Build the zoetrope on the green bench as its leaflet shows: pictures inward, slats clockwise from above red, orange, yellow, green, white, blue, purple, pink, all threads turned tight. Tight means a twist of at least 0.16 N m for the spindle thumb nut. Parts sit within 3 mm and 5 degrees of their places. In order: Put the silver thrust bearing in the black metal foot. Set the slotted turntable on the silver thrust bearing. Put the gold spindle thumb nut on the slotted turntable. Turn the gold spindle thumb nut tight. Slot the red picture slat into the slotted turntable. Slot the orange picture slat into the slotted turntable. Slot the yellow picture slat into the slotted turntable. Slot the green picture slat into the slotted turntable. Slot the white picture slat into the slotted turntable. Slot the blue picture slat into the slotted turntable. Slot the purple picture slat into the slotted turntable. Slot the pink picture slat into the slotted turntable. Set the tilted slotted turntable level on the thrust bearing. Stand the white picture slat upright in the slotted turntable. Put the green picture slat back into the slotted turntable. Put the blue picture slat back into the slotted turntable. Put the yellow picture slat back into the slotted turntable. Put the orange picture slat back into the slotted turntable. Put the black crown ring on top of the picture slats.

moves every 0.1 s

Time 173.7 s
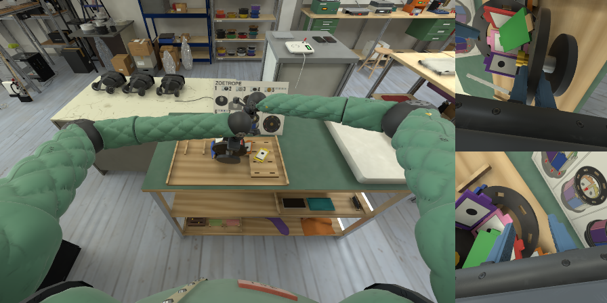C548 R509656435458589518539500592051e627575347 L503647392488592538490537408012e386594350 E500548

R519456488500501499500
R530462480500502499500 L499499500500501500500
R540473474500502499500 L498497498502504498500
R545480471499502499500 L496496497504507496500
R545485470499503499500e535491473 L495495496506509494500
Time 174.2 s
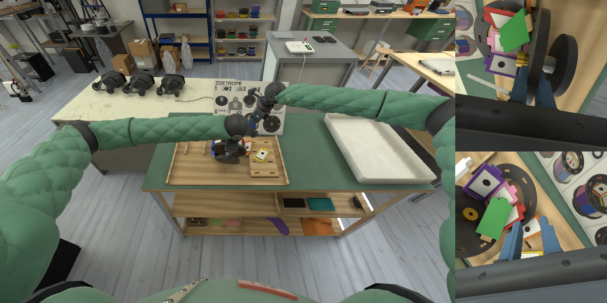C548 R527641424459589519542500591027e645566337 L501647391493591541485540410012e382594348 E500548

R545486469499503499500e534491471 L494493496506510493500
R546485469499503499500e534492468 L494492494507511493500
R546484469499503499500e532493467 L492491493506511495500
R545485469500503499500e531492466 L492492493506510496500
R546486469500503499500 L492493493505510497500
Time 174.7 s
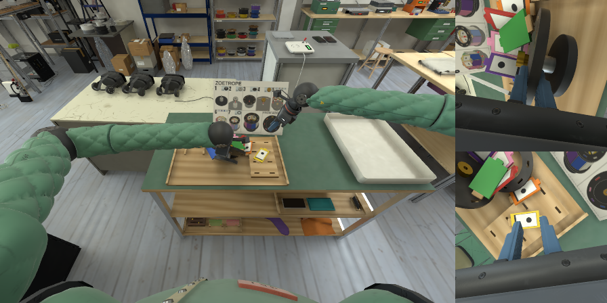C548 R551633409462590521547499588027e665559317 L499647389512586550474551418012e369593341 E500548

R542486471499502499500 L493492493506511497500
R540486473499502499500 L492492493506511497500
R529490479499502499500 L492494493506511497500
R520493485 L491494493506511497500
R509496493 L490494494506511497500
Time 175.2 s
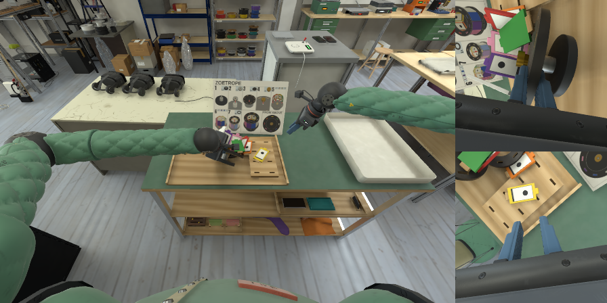C547 R568628399464591522550499587027e677556300 L495646386527580554462560430012e358593334 E500548

L491495493506511497500
R499500499 L491495493506511497500
L491495493506511497500
R500498498 L491495493506511496500
L491496492506511496500
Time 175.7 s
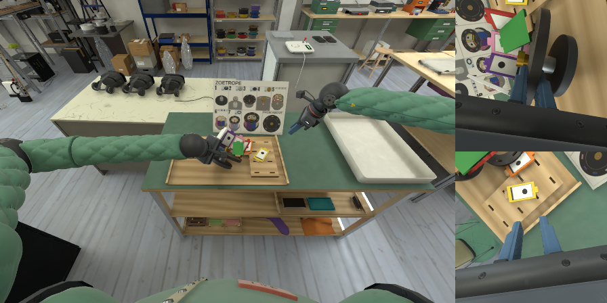C548 R569628398464591521550500587027e678556299 L492647383543573553453568444012e348591325 E500548

R499498498 L490497493506510496500
L489497493506511495500
L488498494506511495500e482490484
L488498494505511495500
L488498494505510494500
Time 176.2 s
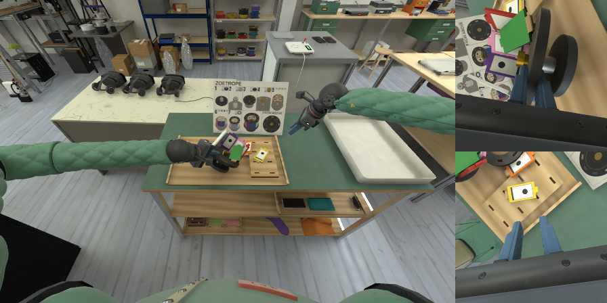C547 R569629399464591521550500587027e678557299 L487650381558566548448575459012e339588316 E500548

L488499494505510493500
L488499494506510493500
L488498494505511494500
L489499493505511494500
L489498495505510493500
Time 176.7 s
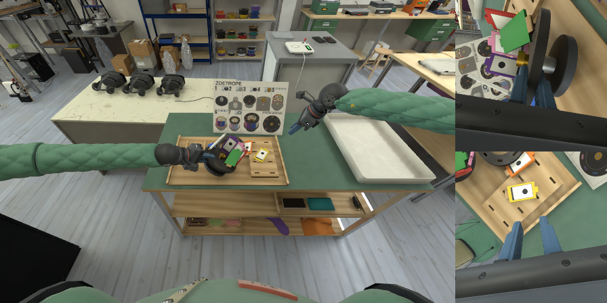C547 R569629399464591521550500587027e678557299 L482653378573556538449583475012e332581311 E500548

L489500494504510492500
L489500495504509491500
L488501496505509490500
L488503496504508491500
L490503496503507491500
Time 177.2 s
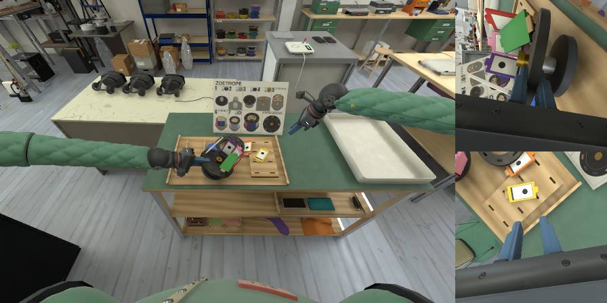C547 R569629399464591521550500587027e678557299 L477657376585545527457589487012e332567314 E500548

L492503497503506491500
L495500498
L498498498501501497500
hold
hold
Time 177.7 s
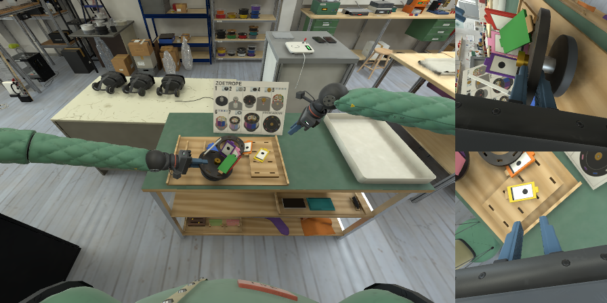C547 R569629399464591521550500587027e678557299 L476658375589539525462592490012e333564316 E500548

hold
hold
R499498499
R498498499
hold
hold
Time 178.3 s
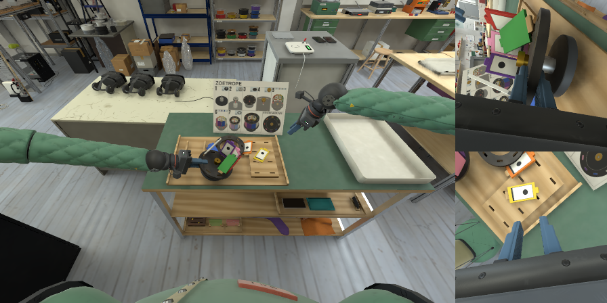C547 R568629399464591521550500587027e678557300 L475658375589539524462592490012e333564317 E500548

hold
L500498499500500500500
hold
hold
hold
L500498499500500500525
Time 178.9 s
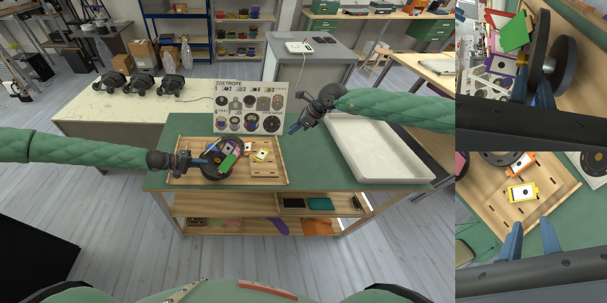C547 R568629399464591521550500587027e678557300 L475658376589540524462592490012e333564317 E500548

hold
hold
hold
hold
hold
L499499498
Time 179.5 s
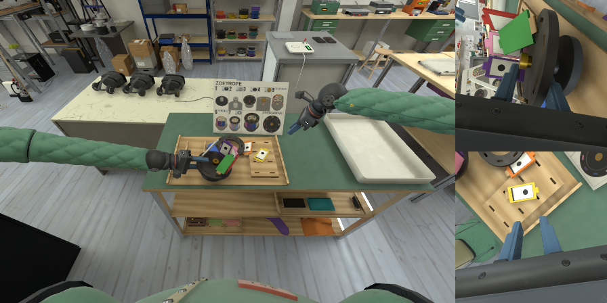C547 R568629399464591521550500587027e678557300 L475658376589539524462592490038e333564317 E500548

L496501498501500499500
L494503497501500498500
L492505496
L493505496
L494506497
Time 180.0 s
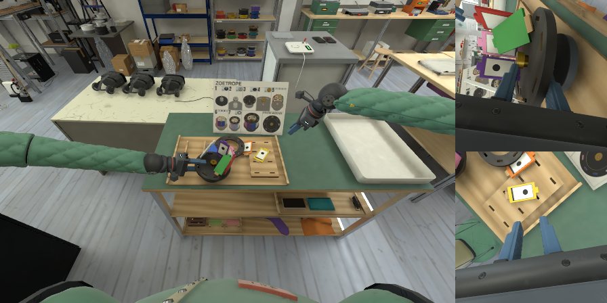C547 R568629399464591521550500587027e678557300 L472661375589537525464593491038e332566315 E500548

L495506498
L495507498
L495507498
L496506497
L497505497
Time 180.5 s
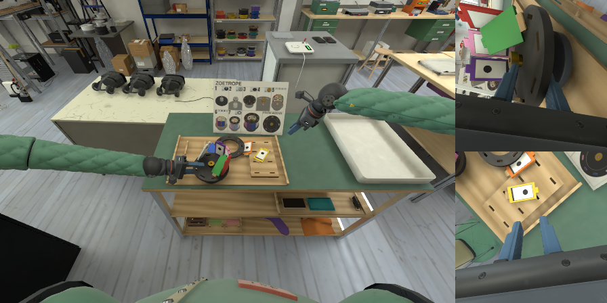C547 R568629399464591521550500587027e678557300 L470666374589537524464593491038e332567315 E500548

L497503498
L498503498
L498502498
L498503498
L498504499
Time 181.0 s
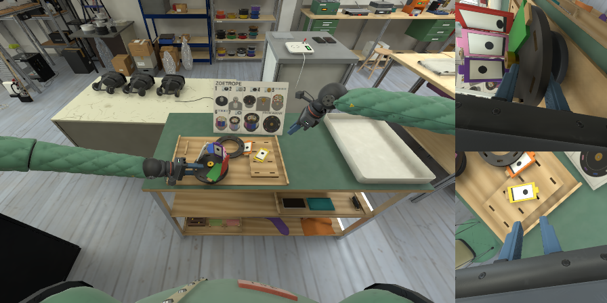C547 R568629399464591521550500587027e678557300 L469668374589538524464593491037e332568315 E500548

L498504499
hold
hold
hold
L490495496499498501500
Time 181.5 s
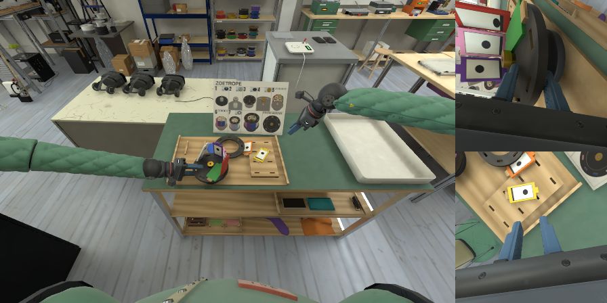C547 R568629399464591521550500587027e678557300 L468669374589538525463593491037e332569315 E500548

L481491494499496503500
L473489492499495504500
L472487492499495505500
L475482494497494509500
L483476496495494513500
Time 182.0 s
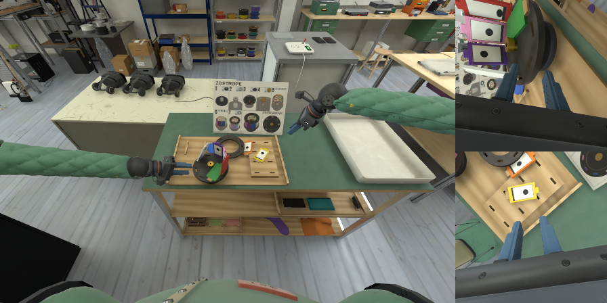C547 R568629399464591521550500587027e679557300 L456662371582549531454587483037e324561304 E500548

L491474497494495514500
L495474499494495515500
L497474500493495516500e514452520
L498474500491492516500e511467514
L499473500490489516491e506483508
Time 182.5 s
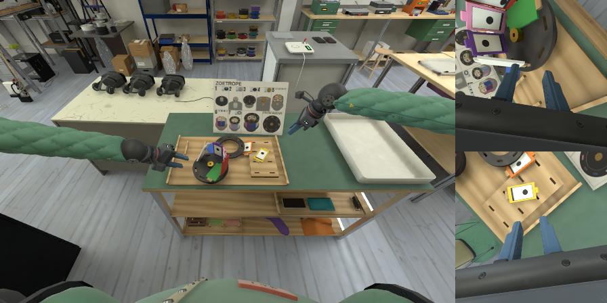C547 R568629399464591521550500587027e678557300 L452649371561572532436569466037e324541305 E500548

L500474502489485516500e506499509
L502475505488482515500e509506515
L505479507487479512500e515506523
L506481508487477510500
L507482508487476508500
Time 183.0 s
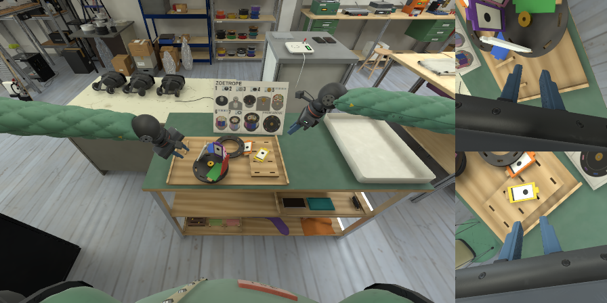C547 R568629399464591521550500587027e678557300 L455638375532590529442543431028e328541312 E500548

L508481508486476507500
L509482507486476505500e527483532
L509484506487476503500e527486529
L510486507489474502500e526490527
L510489507491473501500e524495524
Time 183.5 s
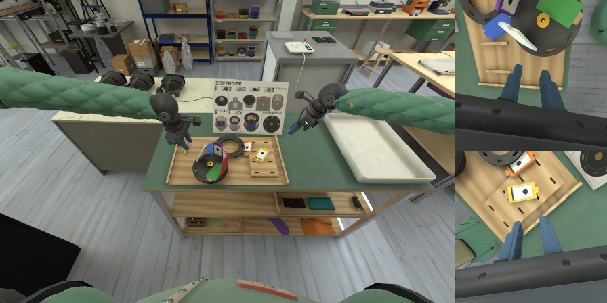C547 R568629399464591521550500587027e678557300 L459630379515597518479521405028e339533325 E500548

L511490507493473501500e523496523
L512493507495473501500e524498523
L513497507498472501500e524500523
L512499507500472501500e525501522
L513500507501472502500e526502523
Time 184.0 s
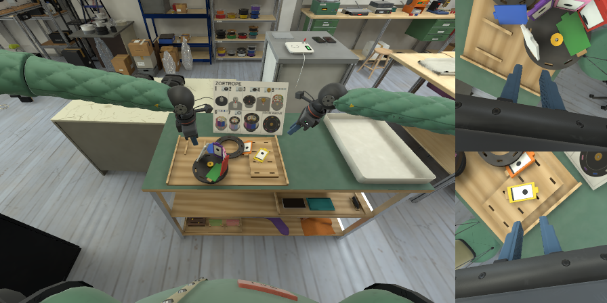C547 R568629399464591521550500587027e678557300 L466629384505598517527515405028e350532334 E500548

L513502506502472503500e529502524
L512504505503472505500e534501526
L511505505503472506500e536501526
L512504505503473506500
L511505504502473506500
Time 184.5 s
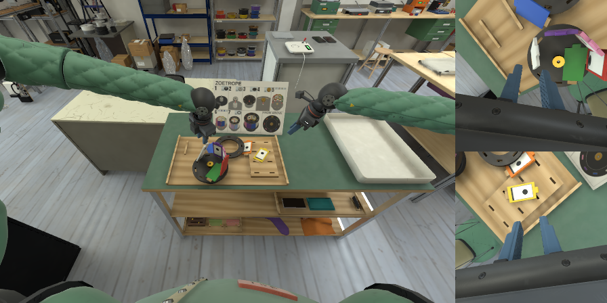C547 R568629399464591521550500587027e678557300 L473631387486597519568523430028e365531346 E500548

L510508503501474506500
L507512503501477505500
L502515503501486503500
L497516502
L496510500500499501500
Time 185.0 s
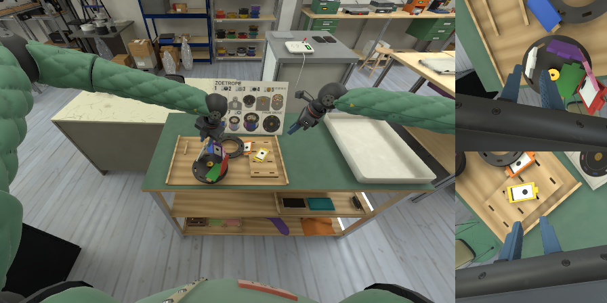C547 R568629399464591521550500587027e677556299 L474639389475596514582529451028e375535352 E500548

hold
hold
hold
L498505500e505504503
L496513502501500500500e506508504
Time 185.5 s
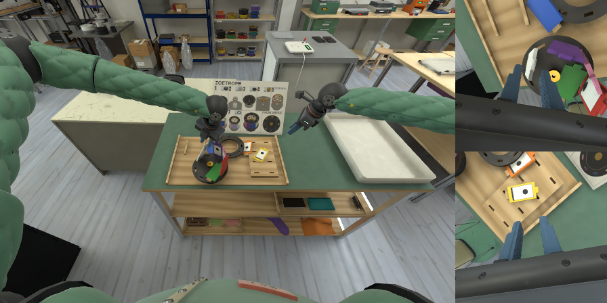C547 R568629399464591521550500587027e677556300 L474640389475596515582529451028e376536353 E500548

L494519503501500501500
L494520502
L494519501501500501500
L495514501
L497507500
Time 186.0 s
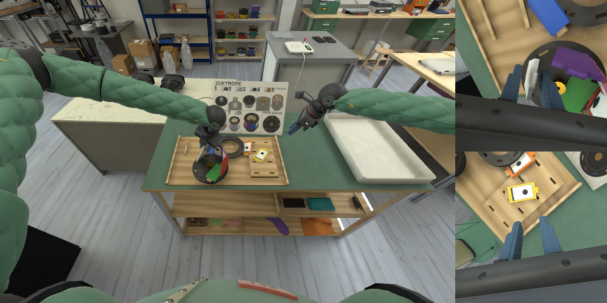C547 R568629399464591521550500587027e677557299 L472650391473595516582531452028e377541354 E500548

hold
hold
hold
hold
L499500499500500500472
hold
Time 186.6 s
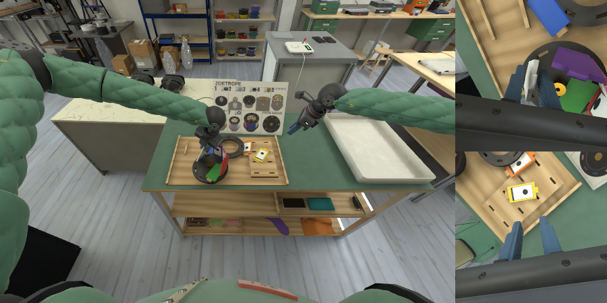C547 R568629399464591521550500587027e677557300 L472651391473595516582531452011e377542354 E500548

L500499498
hold
hold
L500494500
L501489500501500497500
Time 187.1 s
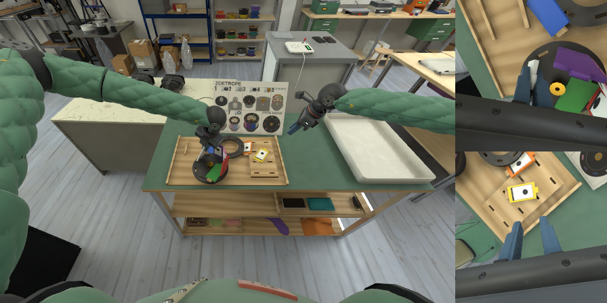C547 R568629399464591521550500587027e677557299 L473650391473595516582531452005e377542354 E500548

L497490498504501491500
L491495495506502486500e467506482
L487497494507502483500e459509476
L487496494508502482500
L487497493509502481500
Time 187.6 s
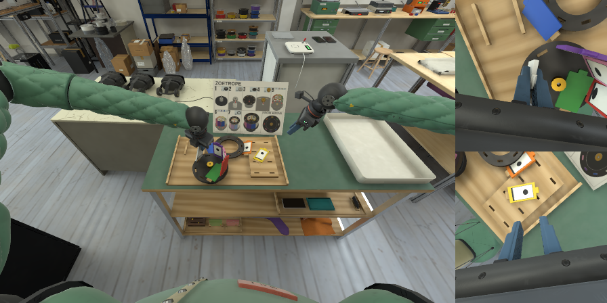C547 R568629399464591521550500587027e678557300 L469647389499596527586515452005e360543344 E500548

L487497493508502482500
L489497494507502484500
L492498495506502487500
L495499497504501492500
hold
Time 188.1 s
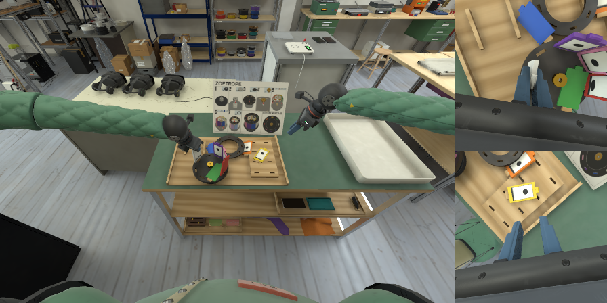C547 R568629399464591521550500587027e678557300 L465647387521591537587500450005e343551329 E500548

hold
hold
L499500499
L499501499500500499500
L499502500
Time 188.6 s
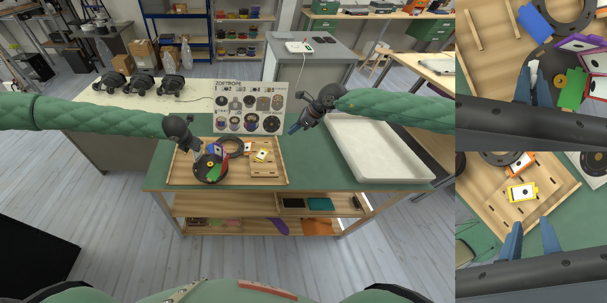C547 R568629399464591521550500587027e678557300 L465647387521591537587500450005e342551329 E500548

L499504499e505502505
L499505499e504500505
L499505499
L499505499
L499504498
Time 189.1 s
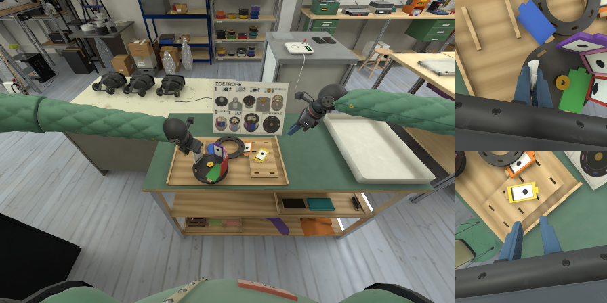C547 R568630399464591521550500587027e678557300 L465651388521591537587500450005e342553329 E500548

hold
hold
hold
hold
L499500499
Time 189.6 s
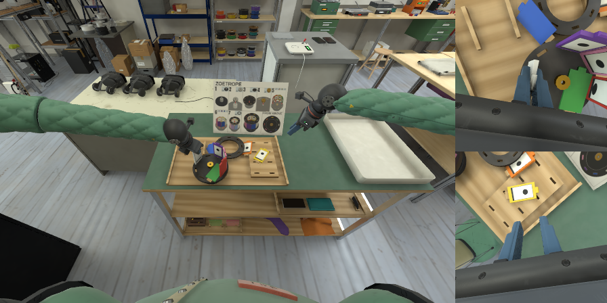C547 R568630399464591521550500587027e678557300 L465651388521591537587500450005e343553329 E500548

L499501499500501500517
hold
hold
hold
hold
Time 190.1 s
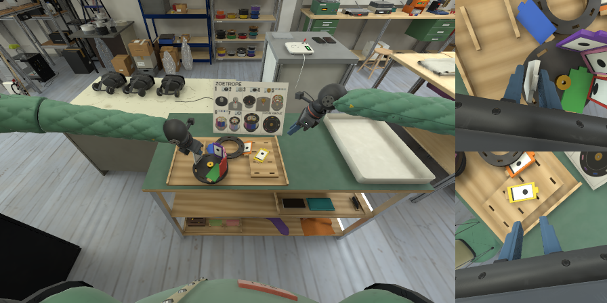C547 R568630399464591521550500587027e678557300 L465652388522591536586500449022e343553329 E500548

hold
L497490495
L495480491
Re496502507 L493470488e492486492
L493464486e493481492
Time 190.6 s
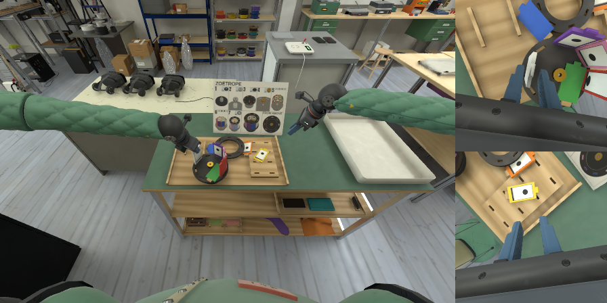C547 R568629399464591521550500587027e678556300 L463643384522591537586500449022e340549326 E500548

L500460483498500502500e498478498
L508464478494500503540e508479507
L520481470489501506500e522484522
L528500462487502508500e536490534
L531516460487502508500e541500538
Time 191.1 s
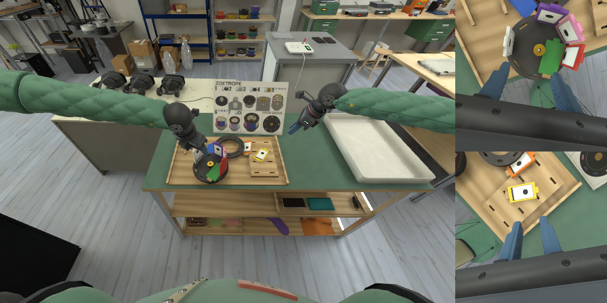C547 R568629399464591521550500587027e678556300 L472633370514597522585500448062e345539332 E500548

L527523463490502506500e538508533
L520528471494501504500
L512530482
L505529491
L503526497
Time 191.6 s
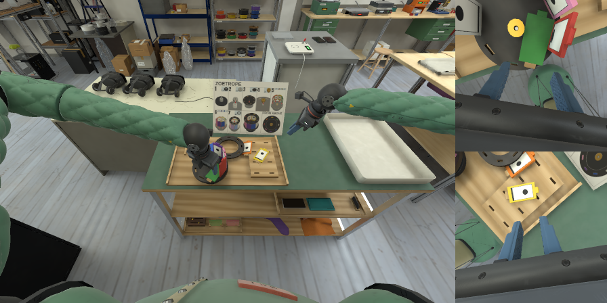C547 R568629399464591521550500587027e677556300 L479648360509598515585500447062e357547342 E500548

L502524501e509516507
L502524502e510515507
L502521503e509513506
L501517502e506512504
L500510501e504507503
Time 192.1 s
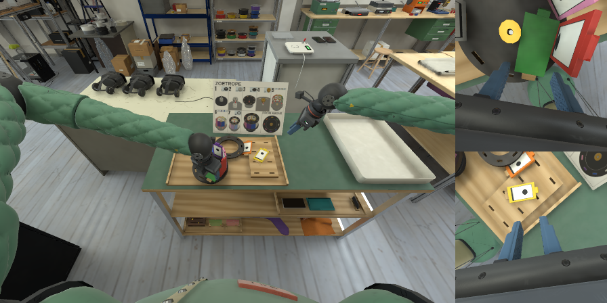C547 R568630399464591521550500587027e677557300 L481660361509598515585500447062e360554344 E500548

hold
hold
hold
L500503500
L501509501
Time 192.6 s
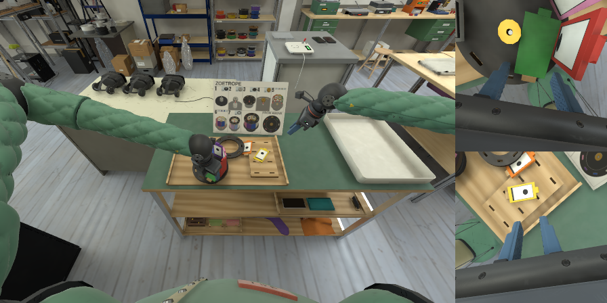C547 R568629399464591521550500587027e678556300 L481661362509598515585500447062e361555345 E500548

L501511501
L500510501
L500506500
hold
L499498499
